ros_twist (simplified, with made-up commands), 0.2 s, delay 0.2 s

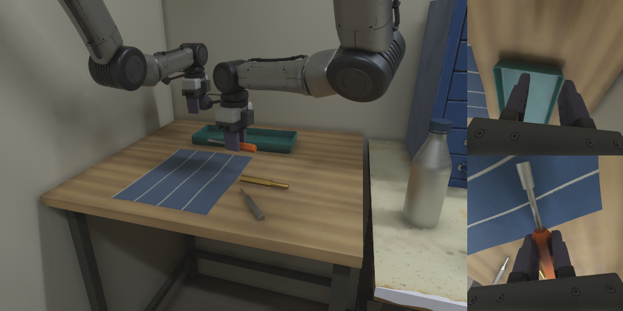R 354 47 73, 0 0 -100, 100 -5 0, 20. L 545 300 98, 0 0 -100, 99 15 0, 40. Base. Camera -336 -348 372, 80 46 -38, 49 -87 -3

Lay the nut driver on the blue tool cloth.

right_twist: {linear: {x: -0.050, y: 0.139, z: -0.107}, angular: {x: -0.01, y: 0.00, z: 0.32}}
right_gripper: {position: 0.000}
left_twist: {linear: {x: 0.000, y: 0.000, z: 0.000}, angular: {x: 0.00, y: 0.00, z: 0.00}}
left_gripper: {position: 0.040}
cmd_vel: {linear: {x: 0.000, y: 0.000}, angular: {z: 0.00}}
